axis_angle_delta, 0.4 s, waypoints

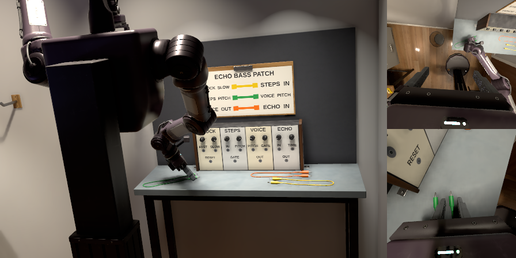R 543 -58 16, 24 -49 -84, -90 -44 0, 28. L 464 174 578, 0 0 -100, 0 -100 0, 110. Base. Camera -1041 -566 640, 93 28 -24, 26 -96 -10

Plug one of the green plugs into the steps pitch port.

right position: -0.1 0.0 0.0; gripper: 0.0
left position: 0.0 0.0 0.0; rotation: 0.80 -0.60 0.04 0.1
base: 0.0 0.0 0.0
